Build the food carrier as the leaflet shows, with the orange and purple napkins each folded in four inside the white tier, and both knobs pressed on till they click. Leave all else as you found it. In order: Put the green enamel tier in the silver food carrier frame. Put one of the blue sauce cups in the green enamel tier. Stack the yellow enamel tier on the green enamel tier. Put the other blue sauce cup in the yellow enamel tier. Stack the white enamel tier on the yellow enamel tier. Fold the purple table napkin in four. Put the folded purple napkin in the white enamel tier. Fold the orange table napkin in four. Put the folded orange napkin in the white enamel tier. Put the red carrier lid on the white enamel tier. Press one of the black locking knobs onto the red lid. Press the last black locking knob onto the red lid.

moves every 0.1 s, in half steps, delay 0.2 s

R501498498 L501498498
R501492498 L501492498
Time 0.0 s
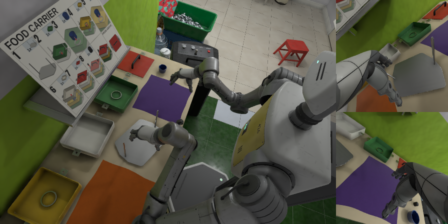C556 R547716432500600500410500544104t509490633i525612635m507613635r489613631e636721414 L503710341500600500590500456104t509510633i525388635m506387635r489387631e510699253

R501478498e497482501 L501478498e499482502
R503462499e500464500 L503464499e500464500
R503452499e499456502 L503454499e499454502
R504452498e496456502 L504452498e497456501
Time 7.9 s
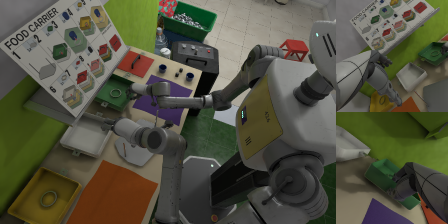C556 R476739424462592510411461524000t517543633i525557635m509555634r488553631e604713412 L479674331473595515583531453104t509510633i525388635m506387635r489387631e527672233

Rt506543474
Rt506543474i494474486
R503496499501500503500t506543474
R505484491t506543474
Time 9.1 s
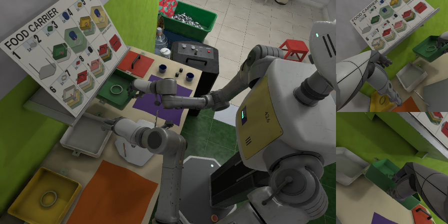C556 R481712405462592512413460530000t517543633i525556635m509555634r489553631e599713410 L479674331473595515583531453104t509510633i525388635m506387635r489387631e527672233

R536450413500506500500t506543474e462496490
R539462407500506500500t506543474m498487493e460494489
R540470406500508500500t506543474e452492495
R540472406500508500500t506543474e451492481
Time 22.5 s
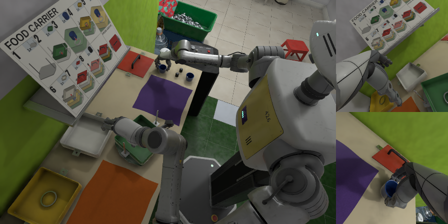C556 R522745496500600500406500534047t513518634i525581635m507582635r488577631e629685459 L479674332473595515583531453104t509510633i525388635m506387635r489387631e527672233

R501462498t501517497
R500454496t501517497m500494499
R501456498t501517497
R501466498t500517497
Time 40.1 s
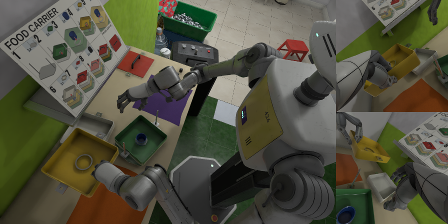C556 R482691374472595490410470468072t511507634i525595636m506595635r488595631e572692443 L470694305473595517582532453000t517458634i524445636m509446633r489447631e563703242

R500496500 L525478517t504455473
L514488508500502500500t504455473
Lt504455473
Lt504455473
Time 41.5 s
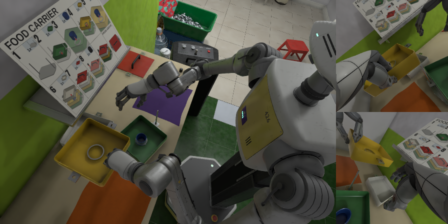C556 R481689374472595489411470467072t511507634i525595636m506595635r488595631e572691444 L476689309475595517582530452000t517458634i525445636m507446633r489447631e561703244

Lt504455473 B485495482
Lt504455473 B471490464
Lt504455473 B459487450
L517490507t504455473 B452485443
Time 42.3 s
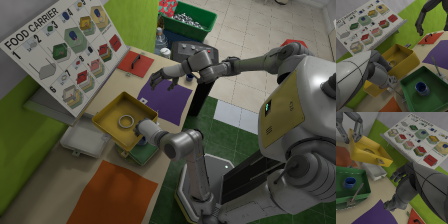C556 R524689409469595495406469488072t511507634i525595636m506595635r488595631e626691457 L505689347479595522569530434000t517458634i525445636m507446633r489447631e571703264

Lt503455473
Lt503455474
Lt503455474
Lt503455474
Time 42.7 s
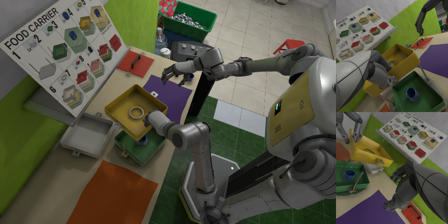C556 R529690413470595497405470491072t511507634i525595636m506595635r488595631e634691458 L507690352480595523567530432000t517458634i525445636m507446633r489447631e572703267

Lt503455474
Lt503455474
Lt503455474
Lt503455474
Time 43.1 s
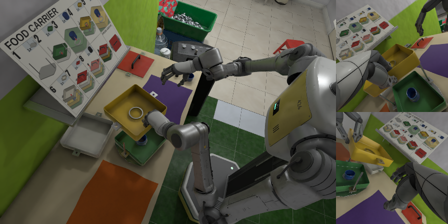C556 R530689414469595497405469491072t511507634i525595636m506595635r488595631e635691458 L508689352480595523567530432000t517458634i525445636m507446633r489447631e573703267

Lt503455473i494525486m498515490
Lt503455473
L511506493t503455474
L517522482t503456474i494525487
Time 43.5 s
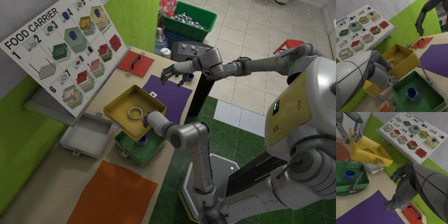C556 R529690413470595497405470491072t511507634i525595636m506595635r488595631e635691458 L507689352480595523567530432000t517458634i525445636m506446633r489447631e572703267

L522538474t503456474
L525550468t502456474
L525554468t502456474
L523546476t502456474
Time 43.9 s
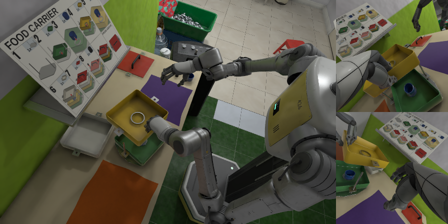C556 R529689413470595497405470491072t511507634i525595636m506595635r488595631e635691458 L511698347480595523567530432000t517458634i525445636m506446633r489448631e582706261

L518532485t502456474
L511520493t502456474
L507510495t502456474
Lt502456474
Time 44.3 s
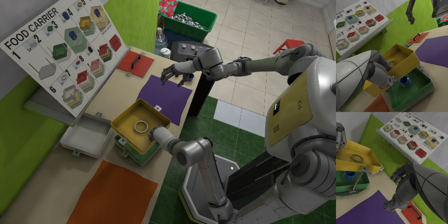C556 R529689413470595497405470491072t511507634i525595636m506595635r488595631e635691458 L515706344480595523567530432000t517458634i525445636m506446633r489448631e591708257

Lt502456474
L503496499t502456474
Lt502456474
L503502502503498502500t502456474
L503508502t502456474
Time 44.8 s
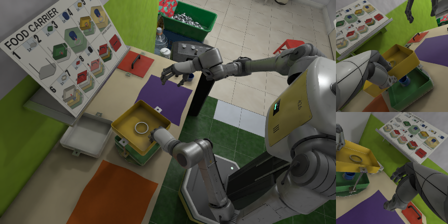C556 R529689413470595497405470491072t511507634i525595636m506595635r488595631e635691458 L515707343480595523567530432000t517458634i525445636m506446633r489448631e592708256

L504514500t501456474
L504520500t501456474
L503522499t501456474
L503520499t501456474
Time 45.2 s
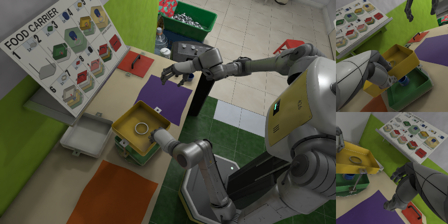C556 R529689413470595497405470491072t511507634i525595636m506595635r488595631e635691458 L516711344480595524567531433000t517458634i525445636m506446633r489448631e595709257

L503514499t501456474r501507496
Lt501456474
L501500498t501456474r500506497
Lt501456475r499505497
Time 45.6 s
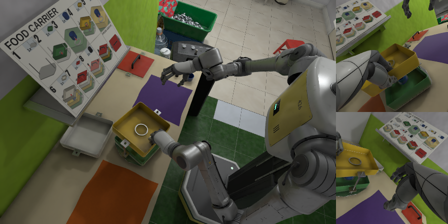C556 R529689413470595497405470491072t511507634i525595636m506595635r488595631e635691458 L516714344479595524567531433000t517458634i525445636m506446633r490448630e597709256

Lt501456474
L501486498t501456474r500506497
L503468499t501456474
L503460499t501456474
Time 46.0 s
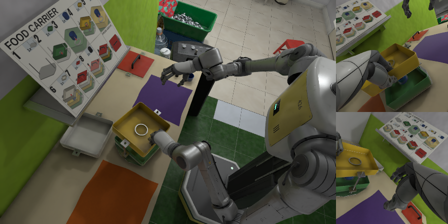C556 R529689413470595497405470491072t511507634i525595636m506595635r488595631e635691458 L516713344479595524567531433000t517458634i525445636m506446633r488448630e596709256

L501462498t501456474
L501474498t500456474
L503486499t500456474
Lt500456474
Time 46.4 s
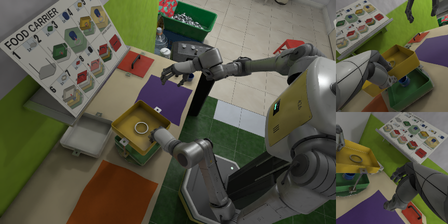C556 R529689413470595497405470491072t511507634i525595636m506595635r488595631e635691458 L515706344480595524567531433000t517458634i525445636m506446633r488448630e592708257

Lt500456474
Lt500456474m499515490
L503498499503500499500t500456474
L503500499505502496500t500456474
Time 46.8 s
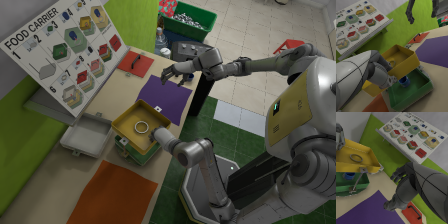C556 R529689413470595497405470491072t511507634i525595636m506595635r488595631e635691458 L516706344480595524567531433000t517458634i525445636m506446633r488448630e592708257

L501502498506502494500t500456474
L499502497505502496500t500456474
L502498497504500498500t500456474
Lt500456474
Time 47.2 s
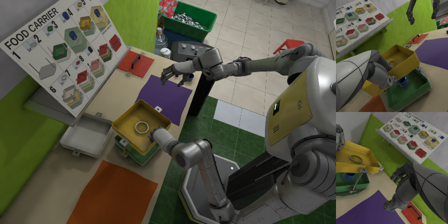C556 R529689413470595497405470491072t511507634i525595636m506595635r488595631e635691458 L516707344485595526568529433000t517458634i525445636m506446633r488448630e591708256

Lt499456474
Lt499456474
Lt499456474
L502502501501502503500t499456474
L502508501t499456474
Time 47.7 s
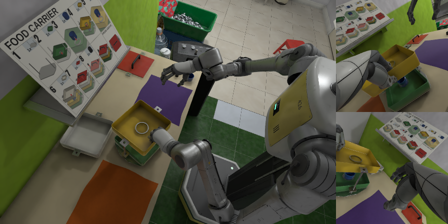C556 R529689413470595497405470491072t511507634i525595636m506595635r488595631e635691458 L516707344486595527569529433000t517458634i525445636m506446633r488448630e591708256

L503514499t499456474r501506497
L503518499t499456474
L503520499t499456475
L503520499t499456475r500505497
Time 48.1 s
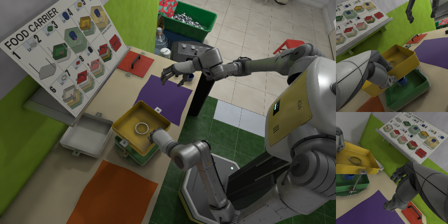C556 R529689413470595497405470491072t511507634i525595636m506595635r488595631e635691458 L516711344485595527568529433000t517458634i525445636m506446633r489448630e593708255

L503514499t498456474r500505498
L501506498t498456474
L501502498t498456474r500504498
L503500499503500499500t498456475i493526486r500505498
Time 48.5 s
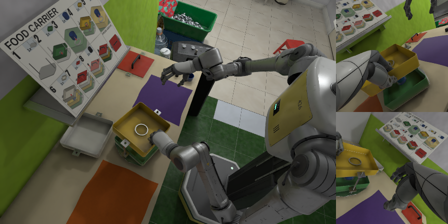C556 R529689413470595497405470491072t511507634i525595636m506595635r488595631e635691458 L516714344484595527568530433000t517458634i525445636m506447632r489448630e595709255

L503498499t498456475
Lt498456475
L503486499t498456475i493525487
L503468499t498456475
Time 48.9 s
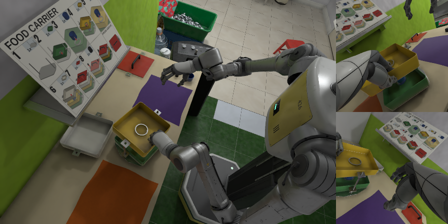C556 R529689413470595497405470491072t511507634i525595636m506595635r488595631e635691458 L516714344485595527568530433000t517458634i526445636m506447632r489448630e595709255

L500460500501502498500t498456475
L500462500t498456474i493526486r501506497
L501474498t498456474
L503486499t498456474
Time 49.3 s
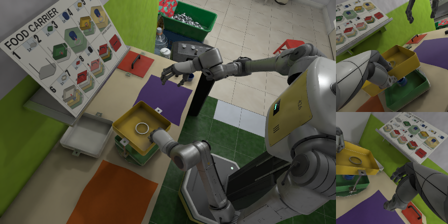C556 R529689413470595497405470491072t511507634i525595636m506595635r488595631e635691458 L516708344486595527568529432000t517458634i525445636m506446632r489448631e591707255

Lt498456474r500505497
L503496499t498456474
L503496499502500504500t498456474
L501498498503500502500t498456474
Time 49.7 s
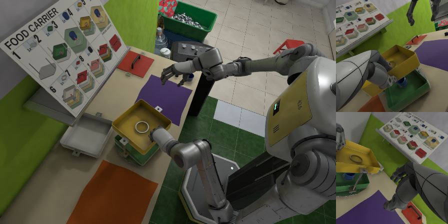C556 R529689413470595497405470491072t511507634i525595636m506595635r488595631e635691458 L516706344486595527568529432000t517458634i525445636m506446632r490448631e590707255

L500500496505500499500t498456474
L500500496505500499500t498456474
L501498498505500499500t498456474
L501498498t498456474
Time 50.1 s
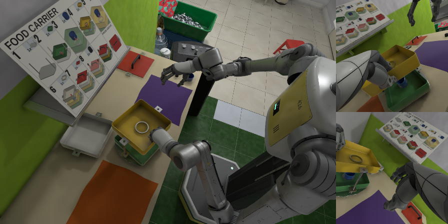C556 R529689413470595497405470491072t511507634i525595636m506595635r488595631e635691458 L515707344487595529568530433000t517458634i525445636m506446632r490448631e591707254

Lt498456474
Lt498456475
Lt498456475
Lt498456474
L503502499t498456474
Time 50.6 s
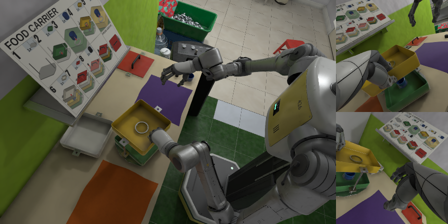C556 R529689413470595497405470491072t511507634i525595636m506595635r488595631e635691458 L515707344488595530568530433000t517458634i525445636m506446632r490448631e591707254

L503508499499502502500t498456474
L503514499t498456475
L503520499t498456475e514506508
L503522499t498456474
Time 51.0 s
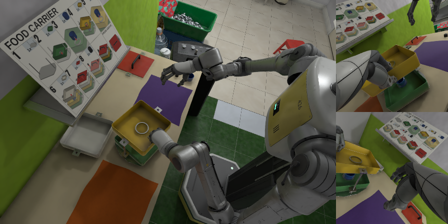C556 R529689413470595497405470491072t511507634i525595636m506595635r488595631e635691458 L515709344488595529568529432000t517458634i525445636m506446632r490448631e591707254

L503518499t498456475
L504512498t498456475
Lt498456474
Lt498456475
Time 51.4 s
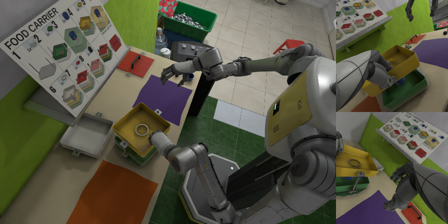C556 R529689413470595497405470491072t511507634i525595636m506595635r488595631e635691458 L515714344488595530568529432000t517458634i525445636m506446632r490448631e594708255

Lt498456475
Lt498456475
L503512499t498456475
L503538499t498456475
L503554499502498501500t498456475
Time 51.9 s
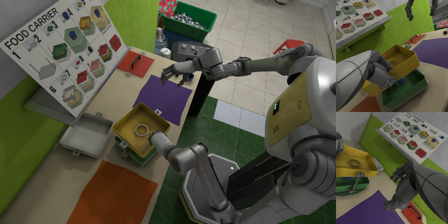C556 R529689413470595497405470491072t511507634i525595636m506595635r488595631e635691458 L515715344488595530568529432000t517458634i525445636m506446633r490448631e595708254

L501558498t498456475
L502552497t498456475
L503534499t498456474
L503518499t498456475
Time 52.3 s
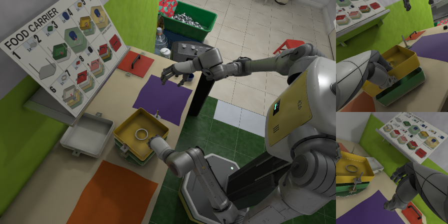C556 R529689413470595497405470491072t511507634i525595636m506595635r488595631e635691458 L515729344489595530568529433000t517458634i525445636m506446633r490448631e600710255

Lt498456474
Lt498456475
Lt498456475
Lt500458477i494525487r500505498
L503498499t497478491i497512495m500507496r500502499
Lt500501500i501500500m500501500r500500499
Li500499500m500499500r500499500
L501498498500500500500
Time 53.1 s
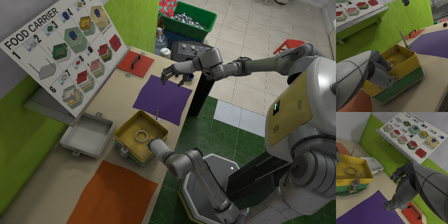C556 R529689413470595497405470491072t511507634i525595636m506595635r488595631e635691458 L515731344488595530568529433000t517459634i525444636m506446633r490447631e602710255

Lt500500499i499500499m500499499r500499500
Li500499499m500499499r500498500
Lt499504499i500494499m500494500r500494500
Lt499507500i500488499m500490501r500490500
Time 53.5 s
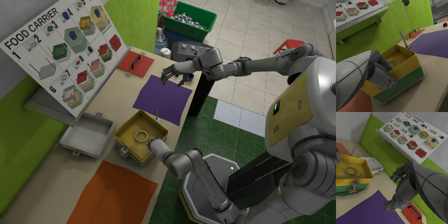C556 R529689413470595497405470491072t511507634i525595636m506595635r488595631e635691458 L515731344488595530568529433002t517461634i525442636m506444633r490446631e601710255

Lt499506501i500491500m500491502r499489500
Lt500502501i500496500
R511508513501502498500 L503484499t500501501i500498501m500496502r499494501
R525522533500506496500 L503460499i500499500m501498501r500497500
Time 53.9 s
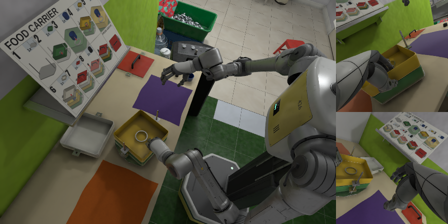C556 R529689413470595497405470491072t511507634i525595636m506595635r488595631e635691458 L515731344488595530568529433018t516467634i525432635m506434634r489435631e601710255

R540534555499510495500 L502438497499500502500t499503500i500496500m501495501r500495500
R550544570498512492500 L502426489498498503500t499503500r500496500
R552548578499514490500 L504428470495498504500
R553550581500516488500 L507438444493496508500
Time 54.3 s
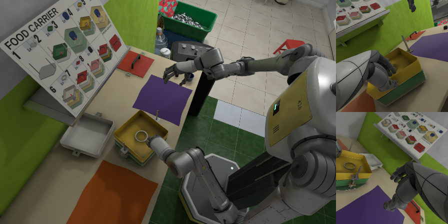C556 R535695422473596498404473497072t511507634i525595636m506595635r488595631e647691461 L515721343487595529568530433023t515469634i525430635m507430635r489429631e598709254

R548550581500516488500 L508456433492496509500
R546548580500514488500 L510476439493498508500
R547548582500514488500 L507490451494498506500
R546548584502514489500 L505502468495498504500
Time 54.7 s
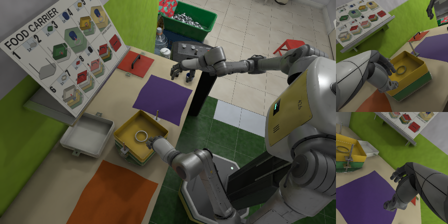C556 R547707441481598499402481508072t511507634i525595636m506595635r488595631e663688465 L516709331481595524568530433026t515470634i525428635m507428636r489427631e599705244

R546548584501516491500 L503502483
R546548584499516490500
R545550581500516488500 L502500497
R545552581500514488500
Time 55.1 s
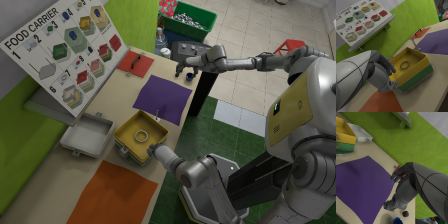C556 R557718460489599500402489519072t511507634i525595636m506595635r488595631e675683467 L517709325478595522568531433026t515470634i525428635m507428636r489427631e601704241

R541550572502514489500
R537546560501512491500
R528536544500510493500
R518522529
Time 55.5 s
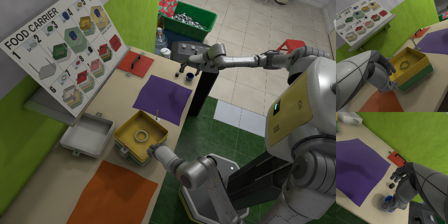C556 R567730477497600500404497529072t511507634i525595636m506595635r488595631e681681468 L517709325478595521568530433026t515470634i525428635m507428636r489427631e601704241

R509512512501504498500
R505504503
hold
hold
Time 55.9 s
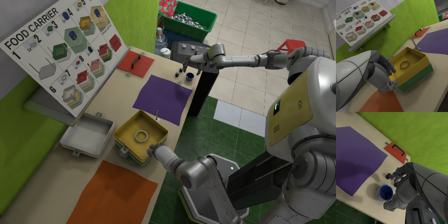C556 R570735483500600499406500533072t511507634i525595636m506595635r488595631e682681467 L517709325478595521568530433026t515470634i525428635m507428636r489427631e601704241

R499500497
R499514497
R499530497502498501500
R501536498
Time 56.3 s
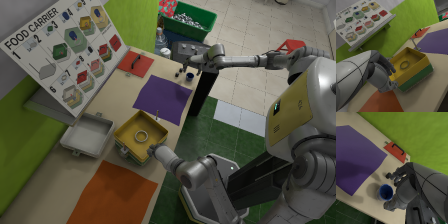C556 R570736483500600500406500533072t511507634i525595636m506595635r488595631e682681467 L517709325478595521568530433026t515470634i525428635m507428636r489427631e601704241

R501534498
R501528498
R501516498
R501506498
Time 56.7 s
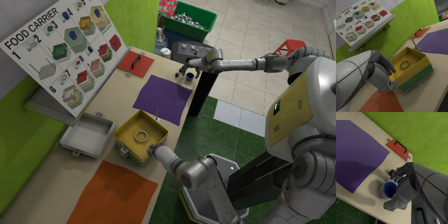C556 R570745483500600500405500533072t511507634i525595636m506595635r488595631e681685464 L517709325478595521568530433026t515470634i525428635m507428636r489427631e601704241

hold
R501498498
Rt500501500i500499500m500498500r500498500
Rt501504500i500495500m500495500r500495500
hold
Rt501504500i500495500m500495500r500495500
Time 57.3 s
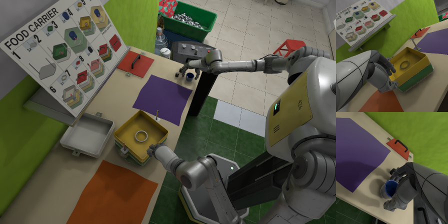C556 R570745483500600500406500533069t512508634i525594636m506593635r488593631e681685463 L517709325478595521568530433026t515470634i525428635m507428636r489427631e601704241

Rt501504500i500495500m500495500r500495500
Rt501504500i500495500m500495500r500495500
Rt501504500i500495500m500495500r500495500
Rt501504500i500495500m500495500r500495500
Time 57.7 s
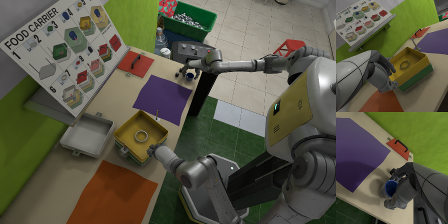C556 R570745483500600500406500533058t512513634i525587636m506587635r488587631e681685463 L517709325478595521568530433026t515470634i525428635m507428636r489427631e601704241

Rt501504500i500495500m500495500r500495500
Rt501504500i500495500m500495500r500495500
Rt500499500i500498500m500495500r500495500
Rt500506499i500497499m500499499
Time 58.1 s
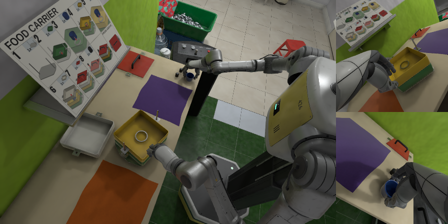C556 R570745483500600500406500533049t513516634i525582636m506581635r488581631e681685463 L517709325478595521568530433026t515470634i525428635m507428636r489427631e601704241

Rt501514498i500494499m500499499
Rt502520497i499492499m500498499r500499500
R501494498t501518497m500496499
R501482498t501517497i499488498m500493499r500498500
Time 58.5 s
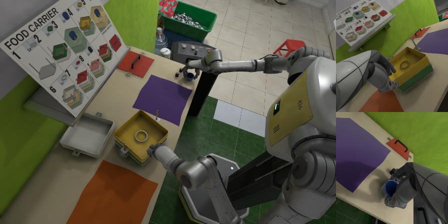C556 R570745483500600500406500533047t513518634i525582635m506582635r488577631e681685463 L517709325478595521568530433026t515470634i525428635m507428636r489427631e601704241

R501468498t501516498
R504458498t501516498
R503454499t501516497
R501462498t501517497
